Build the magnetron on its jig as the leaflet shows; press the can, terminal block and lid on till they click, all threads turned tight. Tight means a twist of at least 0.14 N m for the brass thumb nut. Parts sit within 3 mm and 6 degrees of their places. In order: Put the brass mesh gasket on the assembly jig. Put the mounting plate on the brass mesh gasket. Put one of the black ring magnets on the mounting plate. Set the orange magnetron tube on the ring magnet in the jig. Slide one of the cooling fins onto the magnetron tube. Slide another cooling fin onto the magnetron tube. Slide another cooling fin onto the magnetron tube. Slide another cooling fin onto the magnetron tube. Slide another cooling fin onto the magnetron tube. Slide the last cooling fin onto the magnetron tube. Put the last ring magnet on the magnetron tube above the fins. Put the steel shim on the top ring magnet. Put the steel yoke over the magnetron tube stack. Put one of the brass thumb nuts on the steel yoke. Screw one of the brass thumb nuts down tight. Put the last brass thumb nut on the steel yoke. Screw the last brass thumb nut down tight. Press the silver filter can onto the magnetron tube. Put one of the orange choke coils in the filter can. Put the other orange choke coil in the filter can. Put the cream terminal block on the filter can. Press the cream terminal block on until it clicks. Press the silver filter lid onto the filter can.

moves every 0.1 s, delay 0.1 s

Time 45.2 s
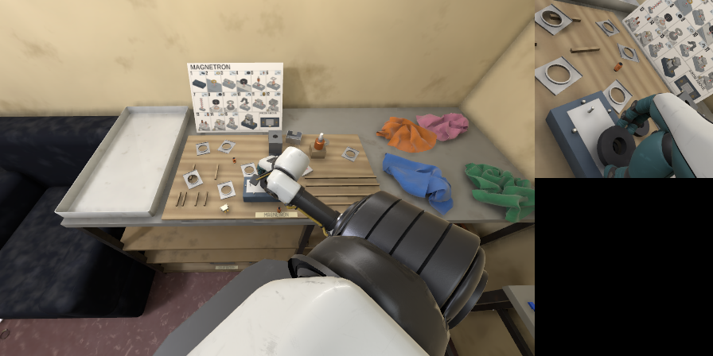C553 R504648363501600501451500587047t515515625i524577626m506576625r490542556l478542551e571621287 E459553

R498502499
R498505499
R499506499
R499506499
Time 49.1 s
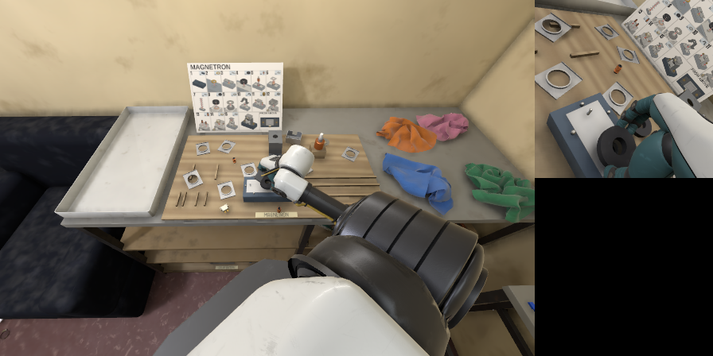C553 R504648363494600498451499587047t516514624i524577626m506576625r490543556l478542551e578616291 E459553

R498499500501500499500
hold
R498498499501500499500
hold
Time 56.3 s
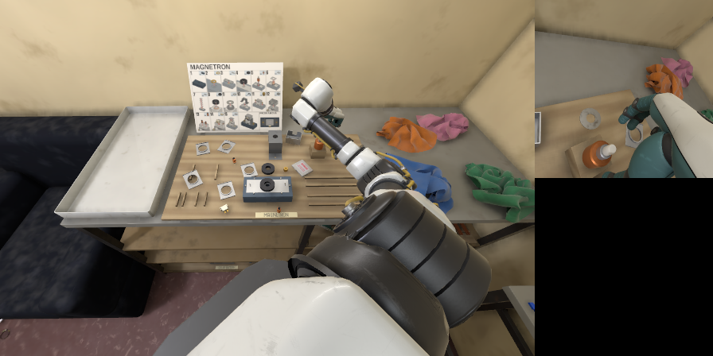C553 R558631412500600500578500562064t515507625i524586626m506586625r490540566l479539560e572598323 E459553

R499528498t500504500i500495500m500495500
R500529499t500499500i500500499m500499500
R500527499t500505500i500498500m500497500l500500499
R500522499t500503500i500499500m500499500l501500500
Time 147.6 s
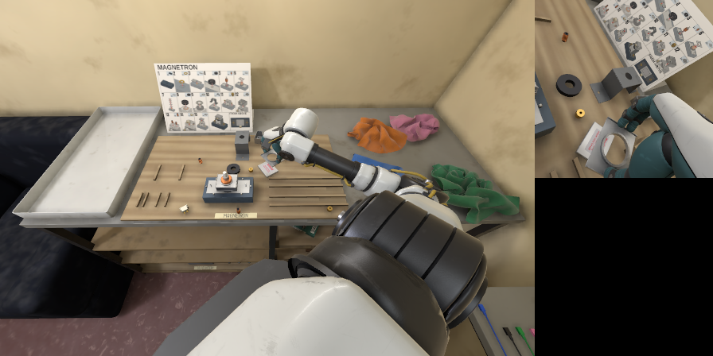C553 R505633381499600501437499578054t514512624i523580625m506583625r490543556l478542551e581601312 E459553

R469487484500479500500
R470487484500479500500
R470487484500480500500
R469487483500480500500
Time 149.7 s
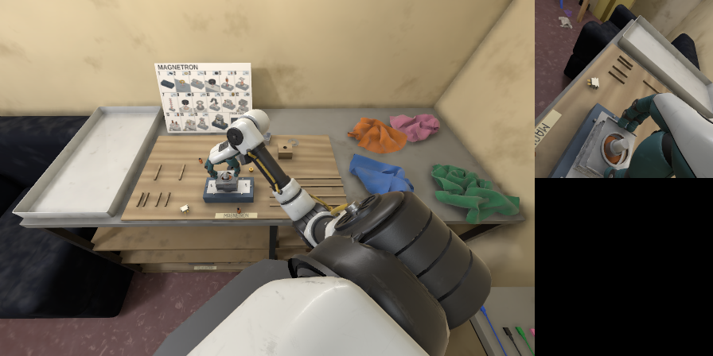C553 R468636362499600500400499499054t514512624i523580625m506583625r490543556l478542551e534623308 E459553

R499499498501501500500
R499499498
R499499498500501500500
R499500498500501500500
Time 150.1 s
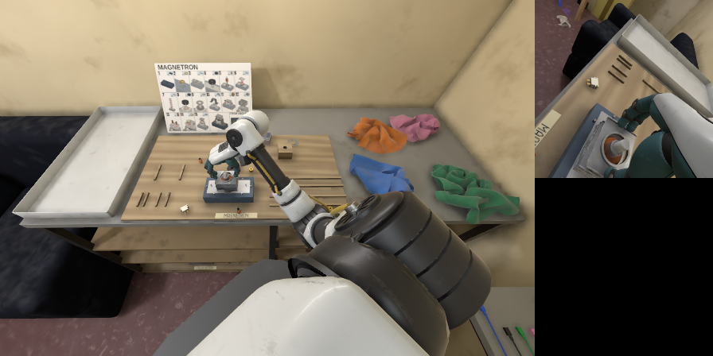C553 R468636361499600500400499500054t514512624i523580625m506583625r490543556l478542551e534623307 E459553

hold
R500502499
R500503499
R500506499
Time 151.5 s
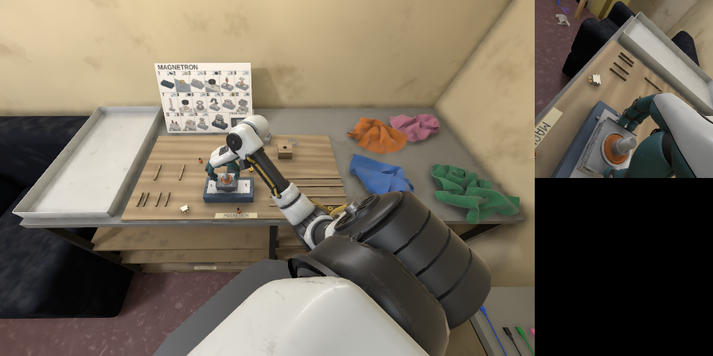C553 R467640361499600500400499501060t515510624i523584625m507585625r490541562l479539557e534624305 E459553

Rt500495500i500502500l500500502
Rt500498500
Rr500500501l500500501
R500498499t500501500
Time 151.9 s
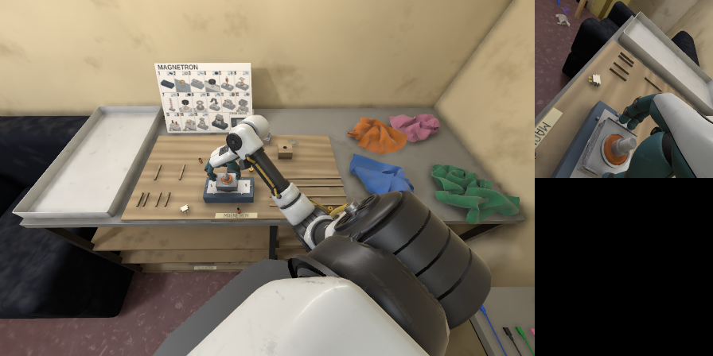C553 R467640361499600500400499501065t515506624i523587625m507586625r490540566l479539559e534624305 E459553

R500497499
hold
hold
hold
R499496499t500499500i500501500m500501500
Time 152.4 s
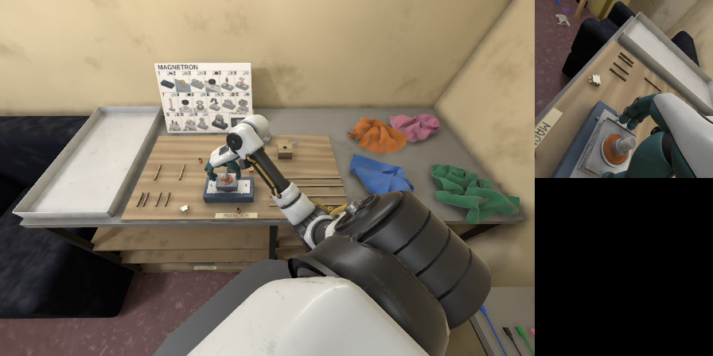C553 R468639361499600500400499501065t515507624i523587625m507586625r490540566l479539559e534624305 E459553

R499493499
R499486501
R500482506500501500500
R500488521500502499500
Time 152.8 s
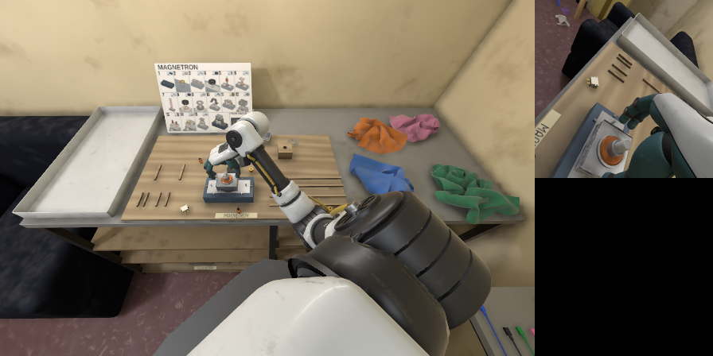C553 R467635363499600501400499501066t515506624i523587625m507587625r490540566l479539559e534623308 E459553

R501499537500503499500
R501507549500503500500
R501513552500503500500
R501523544500503500500
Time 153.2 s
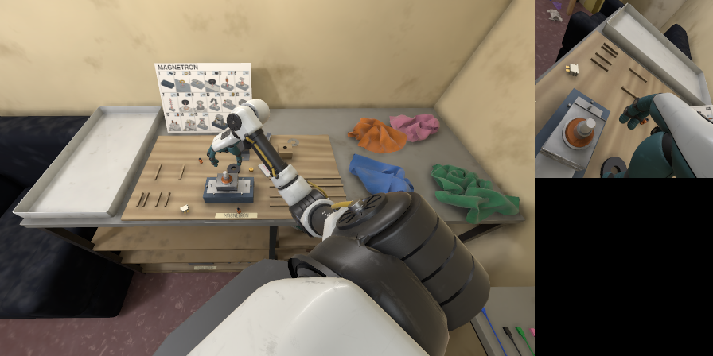C553 R468637380500600500400500505066t515506624i523587625m507587625r490540566l479539559e531616318 E459553

R501531532
R500535517
R499532506
R500525500
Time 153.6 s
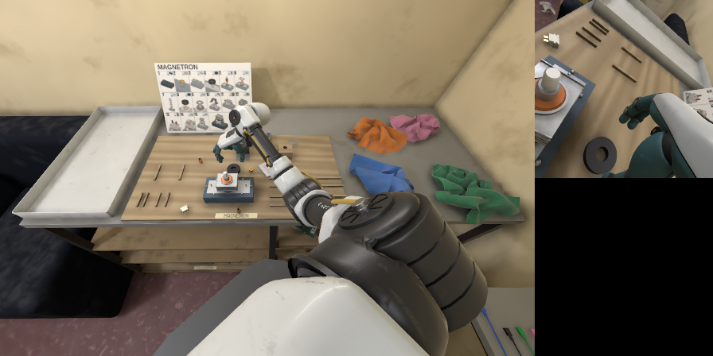C553 R468650389500600499400500507066t515506624i523587625m507587625r490540566l479539559e528614320 E459553

R500518499
R500509498
hold
hold
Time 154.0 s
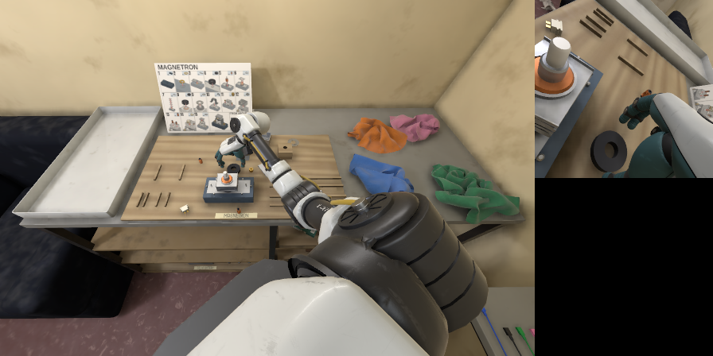C553 R468656389500600500400500507066t515506624i523587625m507587625r490540566l479539559e527615319 E459553

hold
hold
R500498499
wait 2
R501505499500501499500
R501511499
R500514499
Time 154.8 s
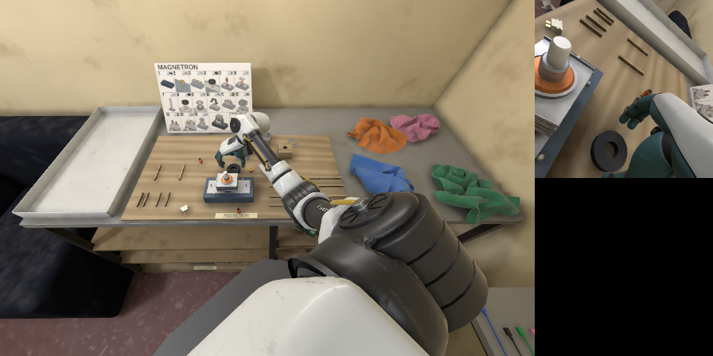C553 R469657389500600500400500507066t515506624i523587625m507587625r490540566l479539559e527615319 E459553

R500510499
hold
R500500498
hold
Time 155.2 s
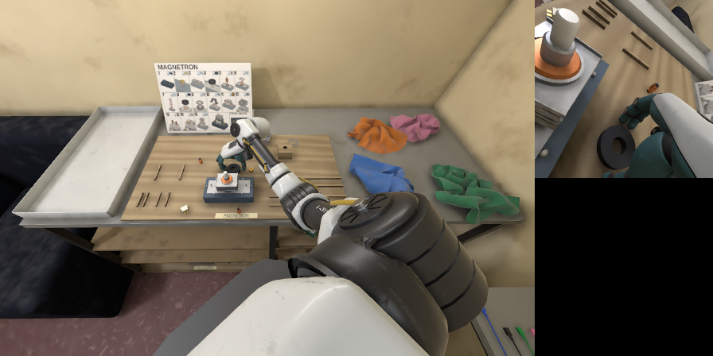C553 R469661389500600500400500507066t515506624i523587625m507587625r490540566l479539559e526615319 E459553

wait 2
Rt500505500i500494500m500495500
hold
Rt500505500m500495500
Rt500505500i500495500m500495500
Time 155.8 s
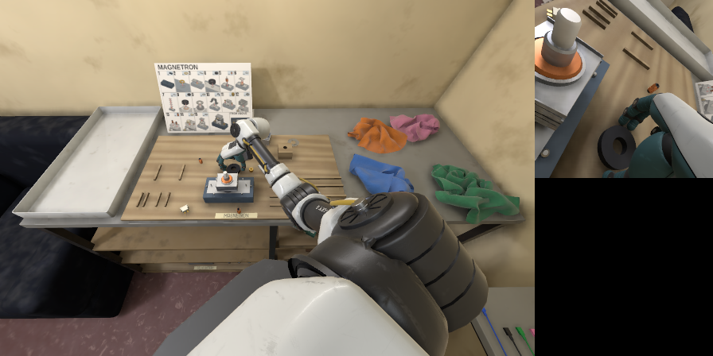C553 R469661389500600500400500507058t515510624i523582625m507583625r490540566l479539559e526615318 E459553

Rt500504500i500495500m500495500
Rt500504500i500495500m500495500
Rt500499500i501500500m500495500
Rt500503500i500499500m500499500
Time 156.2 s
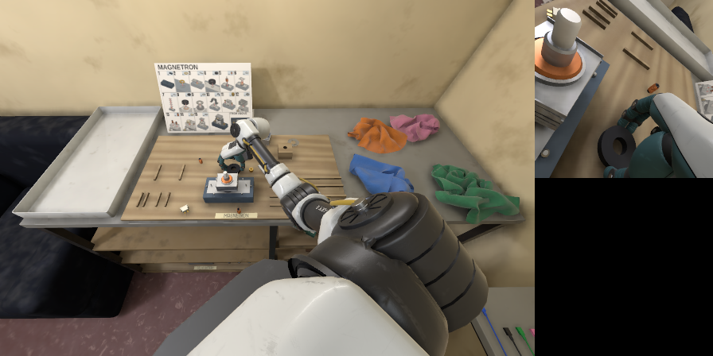C553 R469661389500600500400500507051t515512624i524578625m507577625r490540566l479539559e526615318 E459553

Rt501510499i500496500m500497499r500500498l500500499
Rt501518497i499493499m500495498r500500497l501500497
R500497499t501518497i499492499m499493498
R500495499t501518497i499490499m499491498r500500497
R500489499m500490498r500500497l501500498
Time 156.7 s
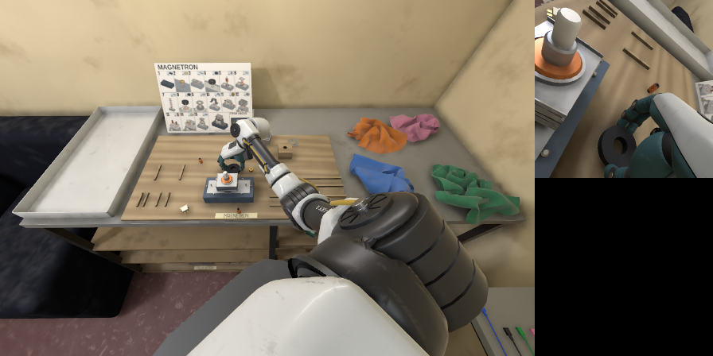C553 R469661389501600500400501507048t515515624i524578625m506578625r490540563l479539557e526615319 E459553

R500482499l500500498
R500472499r500500497l500500498
R499459498r500500497l500500498
R499449495
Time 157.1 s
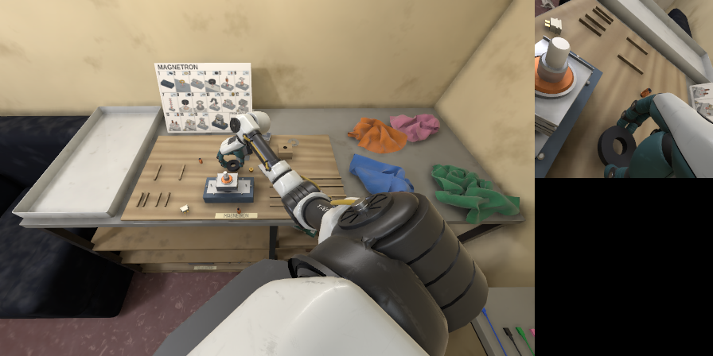C553 R469651389500600500400500507048t515515624i524577626m507578625r491540560l479539554e528614320 E459553

R499443490r500501497l500501498
R500446479500499500500
R499452466500498500500
R499462456500497500500r499501499l500501499
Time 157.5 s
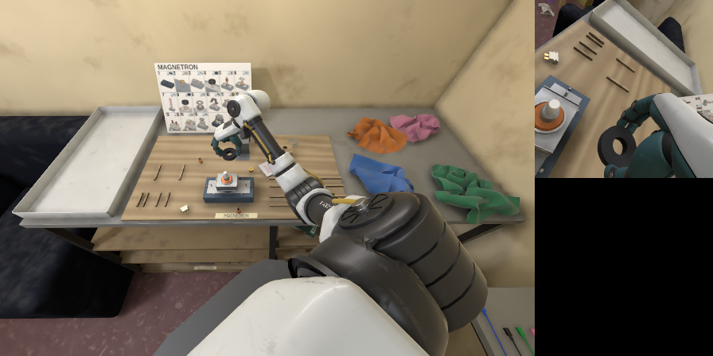C553 R469631382500600500400500506048t515515624i524577626m507578625r491541557l479540552e530614321 E459553

R498471450499497500500
R498483452499497500500
R498498460499497500500r500502499l500501499
R498509473
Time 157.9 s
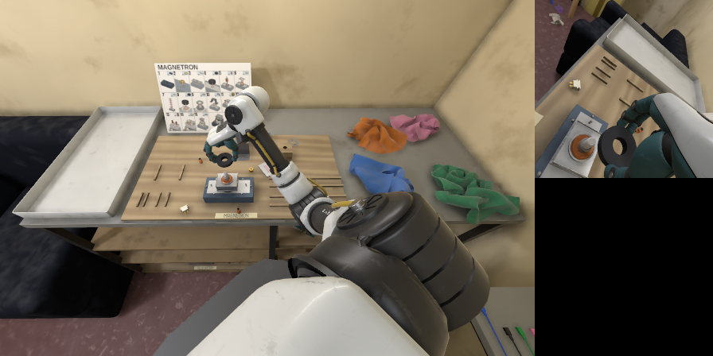C553 R468624365500600501400500502048t515515624i524577626m507578625r490542556l478541551e532619314 E459553

R499514486
R499511495
R500506499
hold
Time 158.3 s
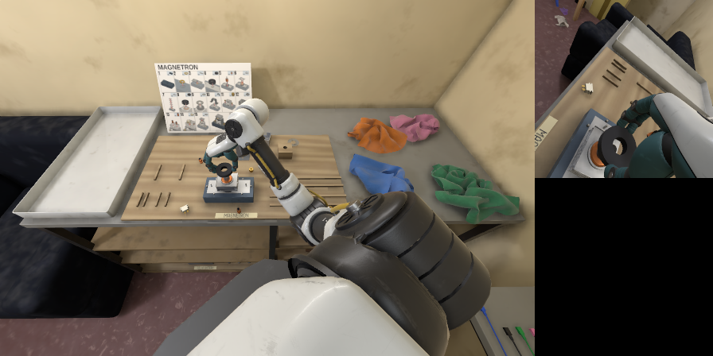C553 R468628361500600500400500502048t515515624i524577626m507578625r490543556l478542551e533621310 E459553

hold
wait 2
R499499499499499499500
hold
hold
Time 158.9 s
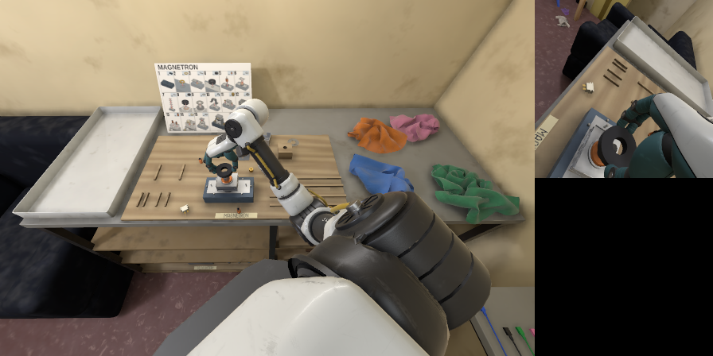C553 R468629362501600499400501501048t515515624i524577626m507578625r490543556l478542551e532621311 E459553

R500499498499500500500
R501500498
R501505498
R500510498
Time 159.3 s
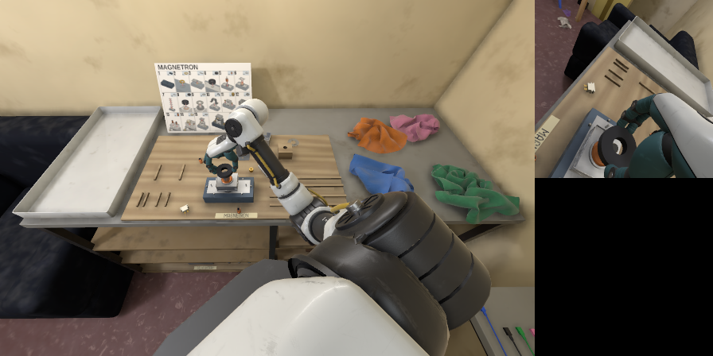C553 R468630361501600498400501501048t515515624i524577626m507578625r490543556l478542551e533621311 E459553

R499512499
R499510499
R500508499
R500507498
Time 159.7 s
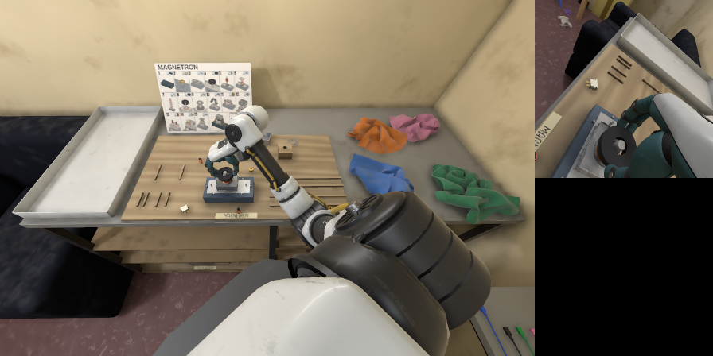C553 R468635361501600498400501501048t515515624i524577626m507578625r490543556l478542551e533622308 E459553

R500508498
R499509498
hold
R499501499
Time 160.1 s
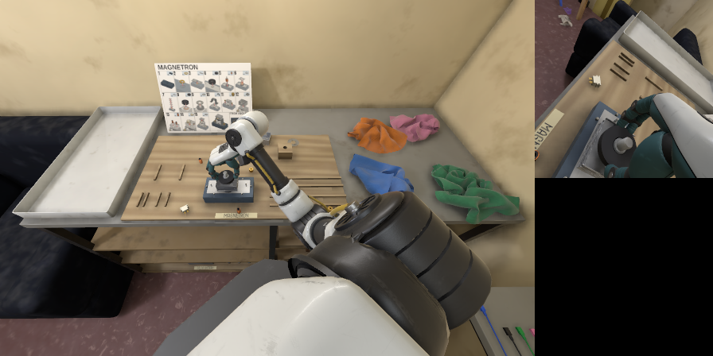C553 R468638361501600498400501501048t515515624i524577626m507578625r490543556l478542551e533623307 E459553

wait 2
R500499499t500513499i499493499m500493499
Rt500504500i500498500m500498500
Rt500499500i500501500m500501500
Rt500497500i500504500m500503500
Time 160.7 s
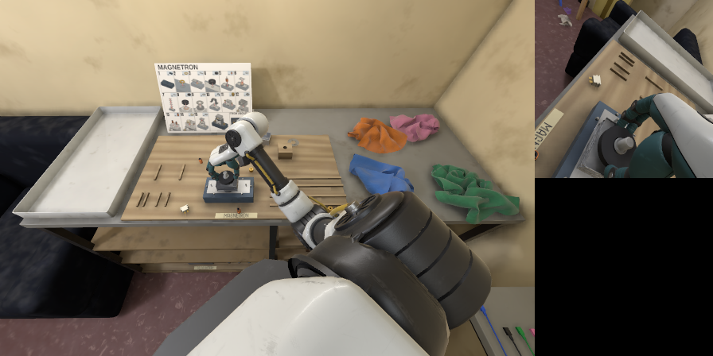C553 R468638362501600498400501501050t515513624i524578626m507578625r490543556l478542551e533623307 E459553

Rt500496500i500505500m500505500
Rt500493500i500509500m500509500r500498504l500498504
Rt500495500i500506500m500506500r500499504l500499503
Rt500497500r500498507l501498506
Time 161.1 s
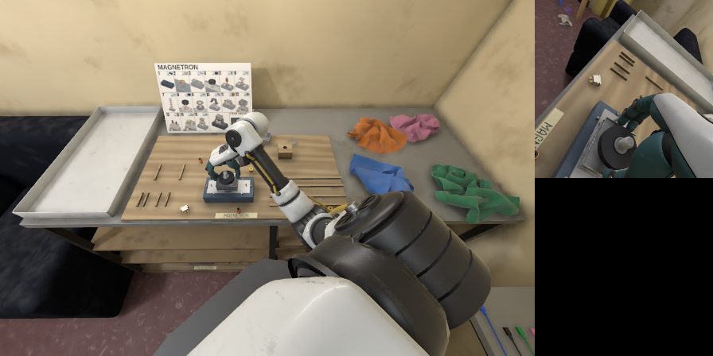C553 R468639361501600498400501501064t515507624i524586626m507586625r490542559l478541553e533623307 E459553

Rr500500504l500500503
R500496499r500500504l500500503
R500494499t500501500r500500502l500500502
R500491499r500500502
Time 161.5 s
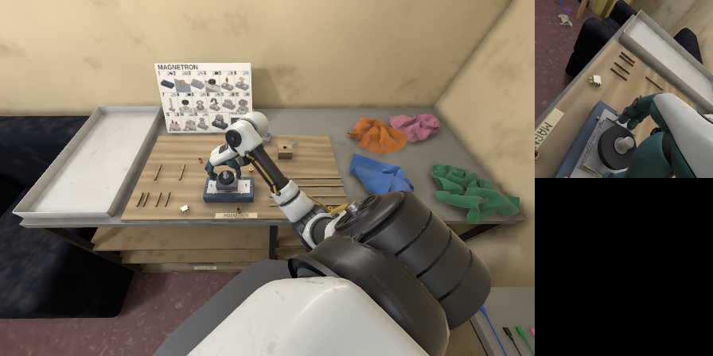C553 R468638362501600498400501501065t515507624i524587626m507586625r490541564l478540557e533623307 E459553

R499490498
R499488499r500499501l501500501
R499489499r500499501
R499492499
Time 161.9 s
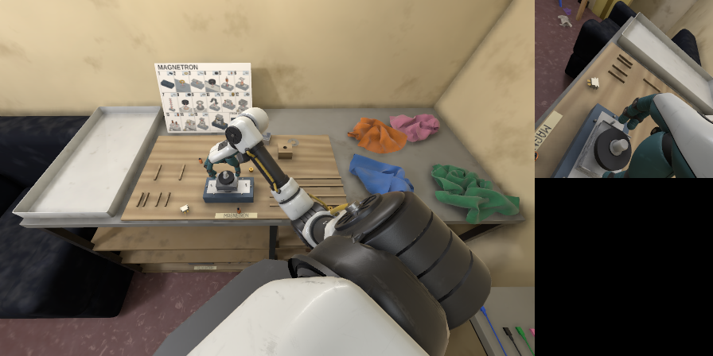C553 R468634362501600498400501501064t515507624i524587626m507586625r490540565l479540559e533622309 E459553

Rr500500501l500499501
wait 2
Rt500499500i499501500m500499500
Rt500495501i498506501m499487496
Rt500488500i495513500m498467479
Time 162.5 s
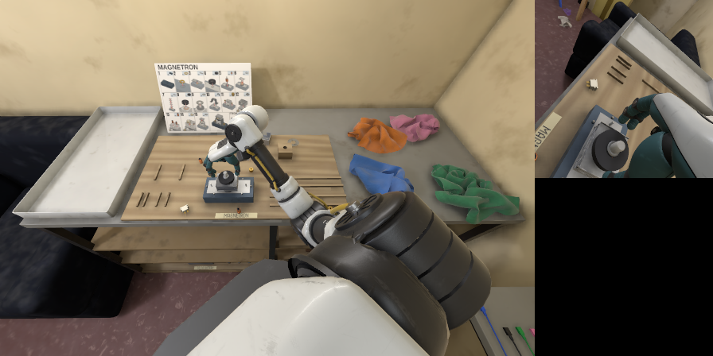C553 R468633361501600498400501501064t515507624i524587626m507586625r490540566l479539560e533622309 E459553

Rt500484499i493516498m499461461
Rt500486498i493512497m501472459
Rt500491498i496507498
hold
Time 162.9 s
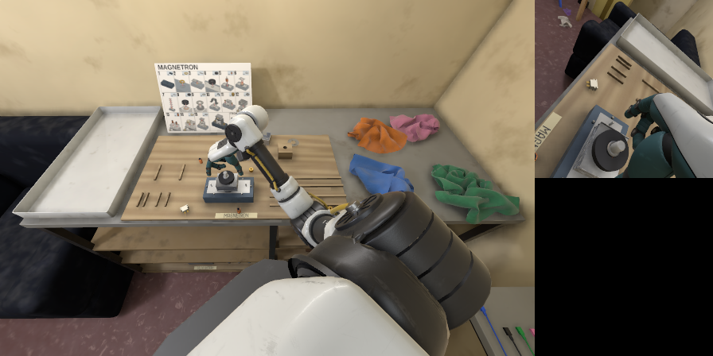C553 R468634361501600498400501501069t515490624i516604624m506545584r490540566l479539560e533622309 E459553

Rm500499494
Rm500500495
R501492499t500515501i499488502
R502481501500501500500t500517499
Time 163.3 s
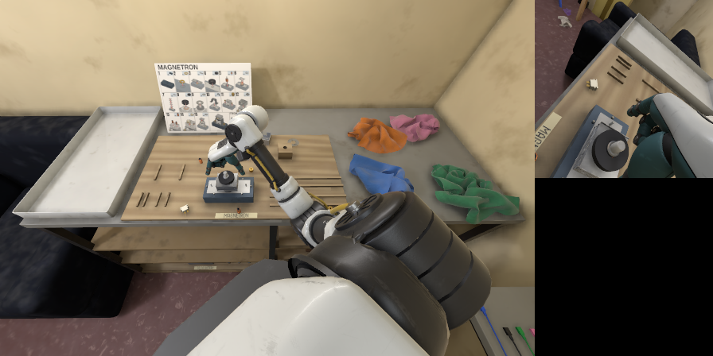C553 R468633361501600498400501501071t515488623i515606624m506543575r490540566l479539560e533622309 E459553

R509478509500505500500t500516496i500488501
R521489521500512500500t500511490i500489493
R531501532500518500500t501510486i501489489
R536508537500520500500t500506492i500490488
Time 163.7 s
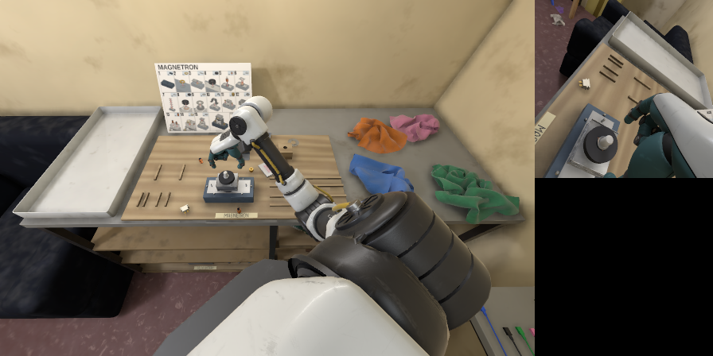C553 R474628367501600498401501512041t515509617i515587623m506544574r490540566l479539560e544618315 E459553

R537510537501520500500t500505497i500496498m500500499r500500499l500500499
R536511537501520500500t500501497i500498495m499500500r499500500l501500500
R536511537502520500500t500503498i500498500m500500499r500500499
R536511538501520500500t500507497i501494498m500500497r500500498l500501498
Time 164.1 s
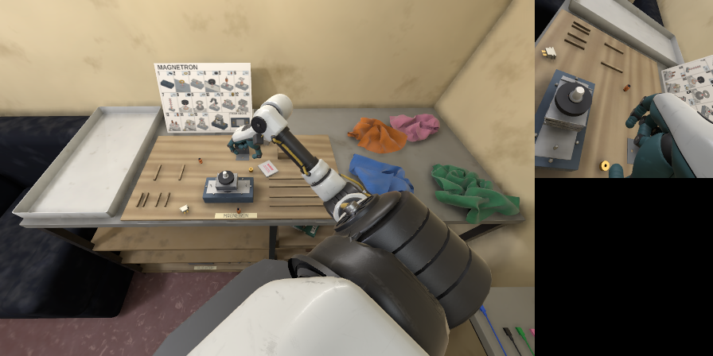C553 R488633382500600498408501538032t516515610i515580614m506544574r490540566l479539559e559611318 E459553

R536512537501520500500t500499499i500500496m501500500r500500501l500500501
R536511537501520500500t500500501i500499499r500500501l500500501
R536511537501520500500t500496500i500503496m500500502
R536511538501521500500
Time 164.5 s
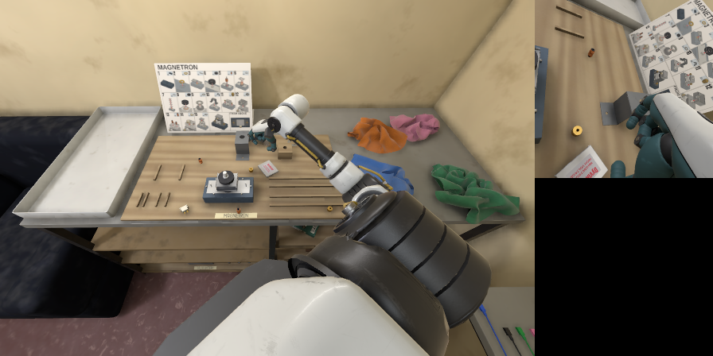C553 R502638398499600498422500562030t515516609i515578611m507544574r490540566l479539560e567605320 E459553

R535511537501520500500
R536511538502520499500
R535510537502520499500
R535511537501521499500
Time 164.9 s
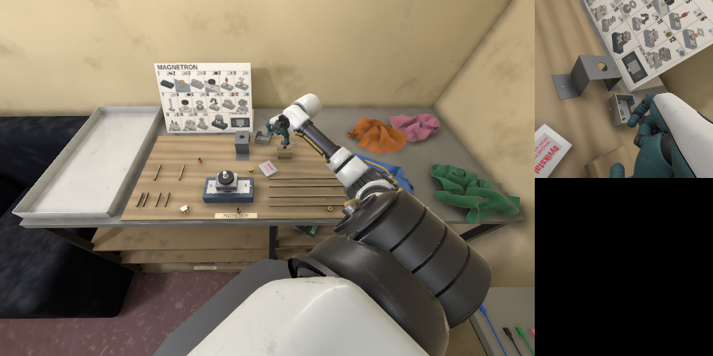C553 R517643413499600500442500581032t515515609i516579609m506544574r490540566l479539560e566603322 E459553

R533514535501520500500
R531519533501518500500
R524524525501514499500
R514528515500508499500
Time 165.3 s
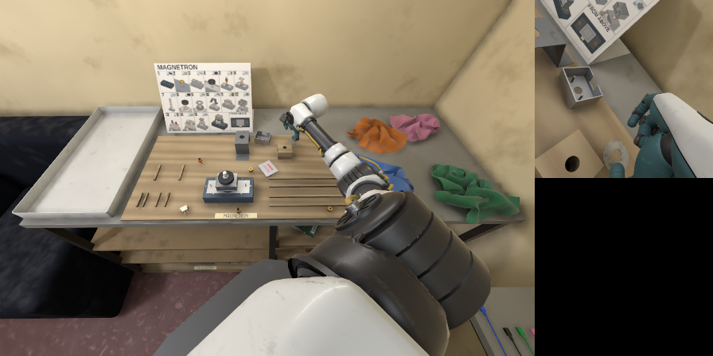C553 R531650428499600500465499594032t515515609i516579609m506544574r490540566l479539560e558603327 E459553

R506527506500504499500
R501522501
R499513498
R499505498
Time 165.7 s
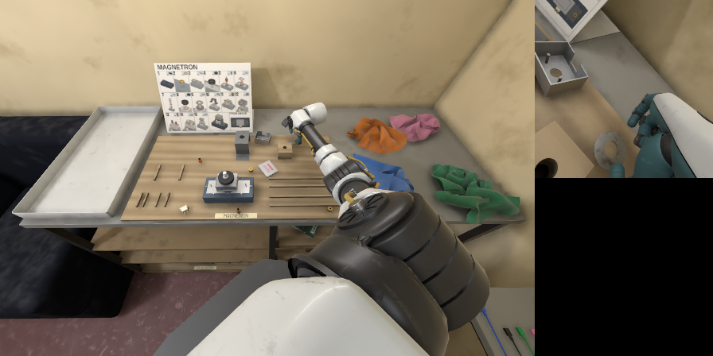C553 R534660431500600500471500596032t515515609i516579609m506544574r490540566l479539560e552604328 E459553

hold
hold
hold
R499504498501500500500
R500510497
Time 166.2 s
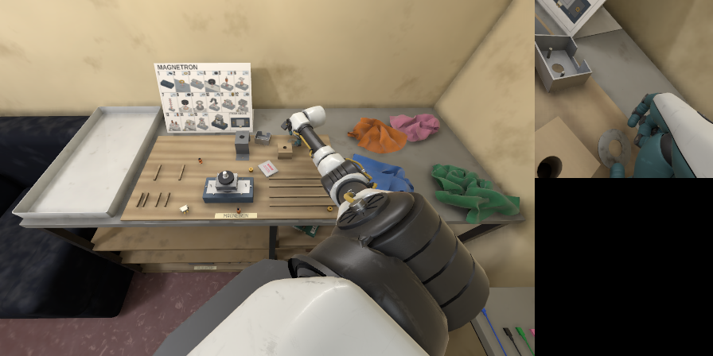C553 R534661431500600501471499596032t515515609i516579609m506544574r490540566l479539560e552604328 E459553

R500512497
R500508498
R500503499
hold
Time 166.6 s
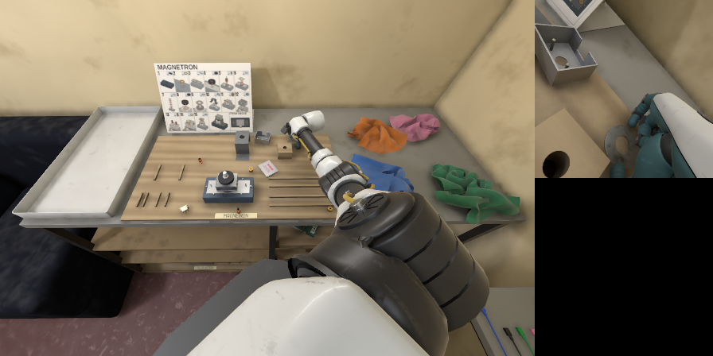C553 R534665431500600501471499596032t515515608i516579609m506544574r490540566l479539560e550605328 E459553

hold
hold
Rt501504499i501495499
hold
Rt501505499
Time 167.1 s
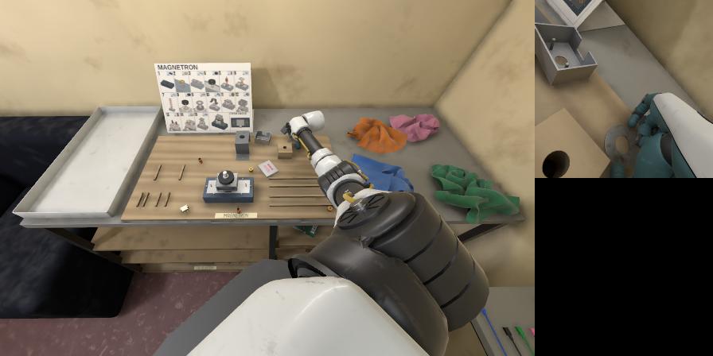C553 R534666431500600501471499596030t516515608i516577608m506544574r490540566l479539560e550605328 E459553

R499500498t500501500i500498499
Rt500504500i501495498m500500499r500500498l500500498
Rt500507499i501492497m500500497r500500497
Rt500508499i501491497l501500497
R499498498m500500497r500500497l501501497
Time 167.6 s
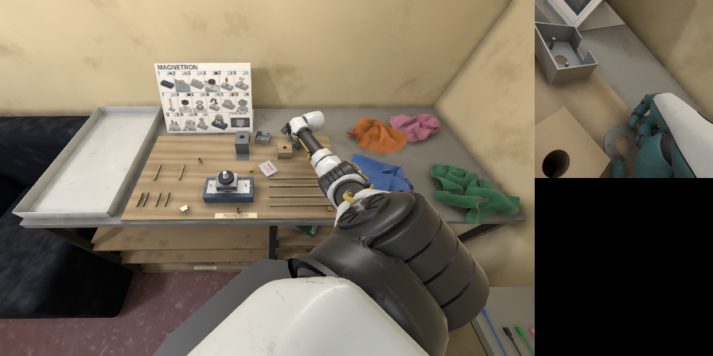C553 R534666431500600501471499596030t516516607i516577608m506544572r490540564l479539558e550605328 E459553

R499495498m500500497r500500497
R500489499m500500497l501500498
R499481498m500500497r500500497l500500498
R495469494501498500500
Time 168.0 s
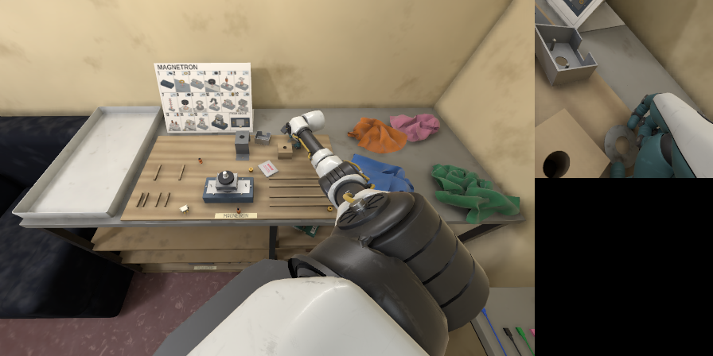C553 R534664430500600501471499596030t516516608i516576608m506544569r490540561l479540555e552605327 E459553

R489462487500495500500m500500497r500501497l500500498
R478465475500491500500
R468474465500487500500m500500497r500501498l500501498
R462480459500485500500
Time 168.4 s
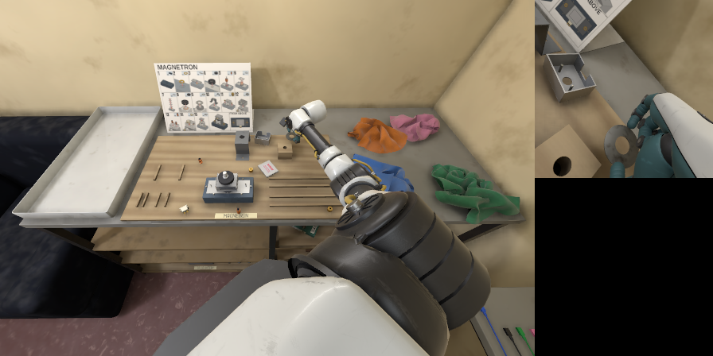C553 R528651424500600502463498593030t516516608i516576608m506544565r490541558l479540553e561605323 E459553

R461481458499485500500
R461482458499485501500m500501498r499501499l500501499
R460482459499485501500
R460482459500484500500
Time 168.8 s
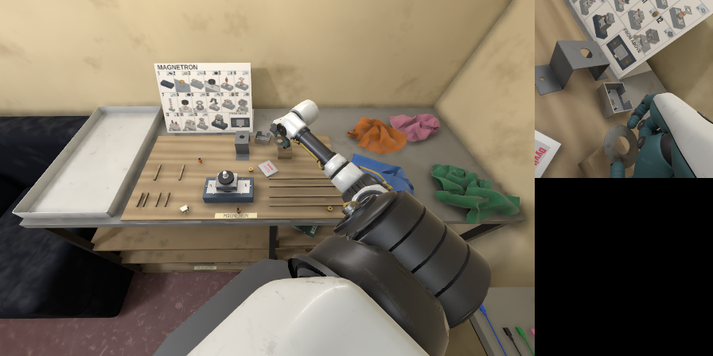C553 R513645408500600502445498583030t516516608i516576608m506544563r490542557l478541552e566608318 E459553

R460482459500484500500r500501499
R461482459499484500500
R461482459499485500500
R461482459499485500500
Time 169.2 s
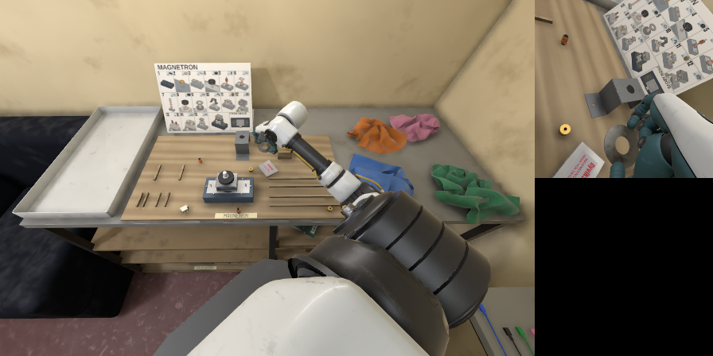C553 R497638392500600501428499570030t516516608i516576608m506545562r490543556l478542551e561613314 E459553

R461482460500485501500
R461482460500485501500
R461483459500485500500
R462483461499485500500
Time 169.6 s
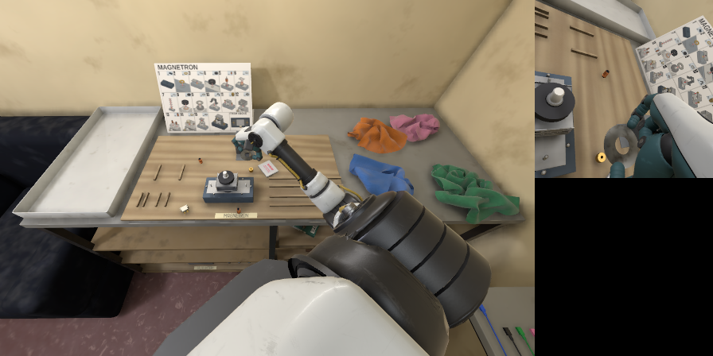C553 R482631376499600502416498554030t516516608i516576608m506545562r490543556l478542551e547620309 E459553

R465485463499486500500
R472496470500489500500
R479507477500492500500
R488514487
